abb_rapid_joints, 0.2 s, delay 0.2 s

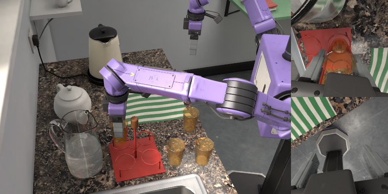R joints 152 45 58 114 -11 -110 92, 392 -164 1092, 0 0 -100, 0 -100 0, 94. L joints 132 25 37 62 -11 -102 55, 614 281 1033, 0 0 -100, 12 -99 0, 59. Torso joints 674. Base. Camera 430 988 1764, 11 -76 -64, -99 -14 0
T_ROB_R: MoveAbsJ [151.6,44.7,58.5,113.6,-11.4,-109.8,92.2], vmax, fine, tool0;
T_ROB_R: g_MoveTo 94.0;
T_ROB_L: MoveAbsJ [131.9,25.5,36.5,62.1,-10.9,-101.8,54.6], vmax, fine, tool0;
T_ROB_L: g_MoveTo 59.1;
Set_torso [674.0];
Set_base [0.0,0.0,0.0];

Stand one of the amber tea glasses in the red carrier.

T_ROB_R: MoveAbsJ [151.6,44.8,58.5,113.7,-11.4,-109.7,92.2], vmax, fine, tool0;
T_ROB_L: MoveAbsJ [129.9,27.1,36.2,66.3,-15.6,-95.2,53.3], vmax, fine, tool0;
T_ROB_L: g_MoveTo 51.0;
Set_base [0.2,0.0,0.0];
